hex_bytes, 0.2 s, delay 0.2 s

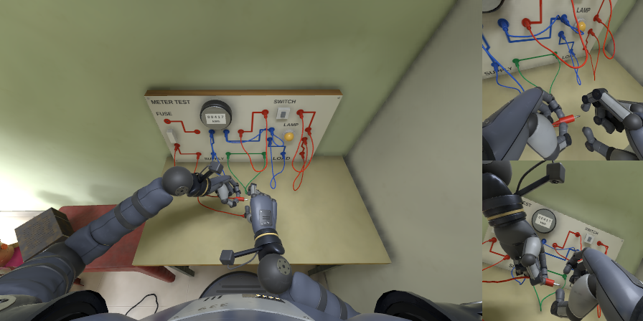R 21 516 252, -26 72 64, 14 -63 77, 17, tips 17 24 107, 17 69 108, 7 43 74, -10 40 66, -22 39 59. L -8 538 259, 60 71 -37, -19 -32 -93, 1, tips 17 -34 106, 18 -56 108, 6 -45 62, -10 -43 56, -22 -42 51. Base. Head 0 52. Camera 694, 0 78 62, 100 0 0

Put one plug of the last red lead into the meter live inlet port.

6E28887CF90871292BD1F80080080080080080080080080080080080080080080078F7C370F8428E16DBFFF800800800800800800800800800800800800800800800800800800800800
